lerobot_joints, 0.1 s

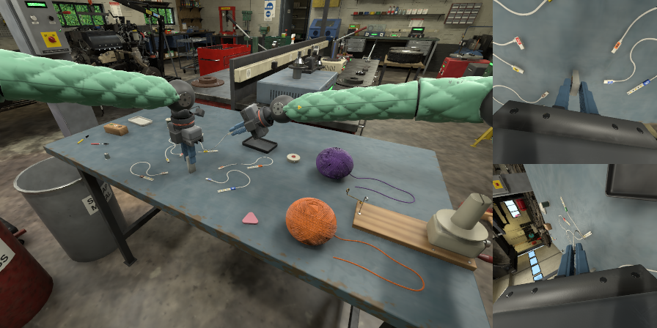R joints 106 43 -113 100 -61 19 -112, 896 -62 97, 42 74 -52, -26 -44 -86, 5. L joints 115 32 -117 100 108 -73 14, 787 96 56, 0 0 -100, -73 -69 0, 18. Torso joints 526. Camera 149 -12 445, 83 -11 -55, -13 -99 0
{"right_j1.pos": 106.3, "right_j2.pos": 42.8, "right_j3.pos": -113.1, "right_j4.pos": 99.5, "right_j5.pos": -61.1, "right_j6.pos": 18.5, "right_j7.pos": -111.6, "right_grip.pos": 5, "left_j1.pos": 114.5, "left_j2.pos": 32.0, "left_j3.pos": -117.1, "left_j4.pos": 100.4, "left_j5.pos": 108.2, "left_j6.pos": -73.2, "left_j7.pos": 14.3, "left_grip.pos": 16, "t1.pos": 526.4}

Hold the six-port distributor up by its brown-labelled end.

{"right_j1.pos": 106.3, "right_j2.pos": 42.7, "right_j3.pos": -113.1, "right_j4.pos": 99.5, "right_j5.pos": -61.1, "right_j6.pos": 18.5, "right_j7.pos": -111.6, "right_grip.pos": 0, "left_j1.pos": 114.5, "left_j2.pos": 32.0, "left_j3.pos": -117.1, "left_j4.pos": 100.3, "left_j5.pos": 108.2, "left_j6.pos": -73.3, "left_j7.pos": 14.3, "left_grip.pos": 0, "t1.pos": 526.4}
